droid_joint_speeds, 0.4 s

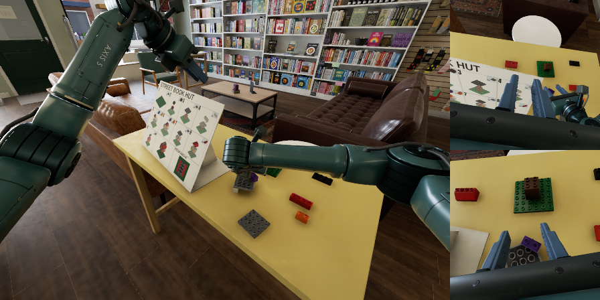R joints 86 16 -95 90 -139 92 100, 589 -80 74, 65 -30 -70, -42 -91 1, 49. L joints 88 16 -36 66 -114 91 -7, 640 84 341, 50 -50 -71, -72 -70 -1, 22. Torso joints 260. Base. Camera 118 2 448, 84 2 -55, 3 -100 0

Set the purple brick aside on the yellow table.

[0.00, -0.36, -0.11, -0.50, 0.18, 0.32, 0.49, 0.56, -0.03, 0.01, 0.00, 0.03, 0.00, -0.01, 0.00, 0.80, 0.011, 0.000, 0.000, 0.000]
